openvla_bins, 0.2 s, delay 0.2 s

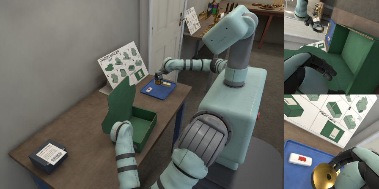R 119 -93 1348, 0 81 58, -42 -53 74, 51, tips 13 7 105, 18 71 105, 3 70 105. L -97 182 903, -40 53 75, -39 65 -66, 31, tips 12 -18 104, 17 -61 106, 4 -61 105. Base. Camera 804, 0 -81 -58

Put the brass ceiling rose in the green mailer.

120 139 107 128 117 120 115 128 128 128 128 128 128 128 128 128 128 128 128 128 128 128 98 128 128 128 128 128 128 128 128 128 128 128 128
